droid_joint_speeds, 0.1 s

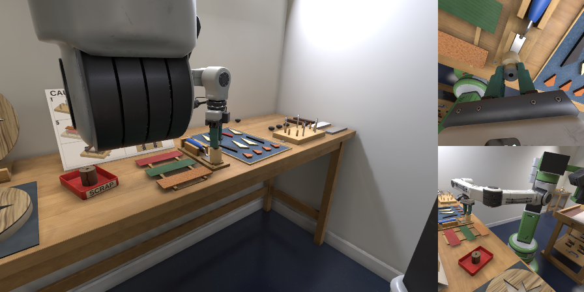R joints 41 89 92 82 -89 -89 59, 385 -533 92, 1 1 -100, -4 -100 -1, 28. Torso joints 396. Base. Camera 176 213 367, 24 -91 -35, -97 -26 2

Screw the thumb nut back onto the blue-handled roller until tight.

[-0.02, 0.03, 0.00, 0.01, -0.07, 0.02, 2.03, 1.00, -0.016, 0.000, 0.000, 0.00]
